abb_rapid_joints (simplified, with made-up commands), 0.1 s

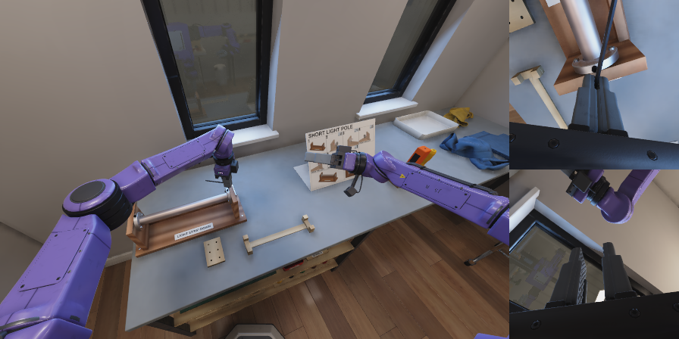R joints 101 66 66 95 27 -55 -51, 569 -171 379, 27 96 -5, -71 24 66, 22. L joints 85 21 91 66 53 106 92, 607 105 209, 0 -1 -100, 99 -16 0, 3. Torso joints 842. Base. Head 0 45. Camera 132 0 761, 71 0 -71, 0 -100 0
T_ROB_R: MoveAbsJ [100.9,65.6,66.0,95.4,27.2,-54.6,-51.1], v10, fine, tool0;
T_ROB_R: g_MoveTo 22.0;
T_ROB_L: MoveAbsJ [85.2,21.0,91.0,65.9,53.1,105.8,92.1], v10, fine, tool0;
T_ROB_L: g_MoveTo 3.3;
Set_torso [842.1];
Set_base [0.0,0.0,0.0];
Set_head [0.0,45.0];

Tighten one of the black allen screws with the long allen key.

T_ROB_L: MoveAbsJ [85.1,21.1,90.6,65.8,52.9,105.7,91.9], v20, fine, tool0;
T_ROB_L: g_MoveTo 0.2;
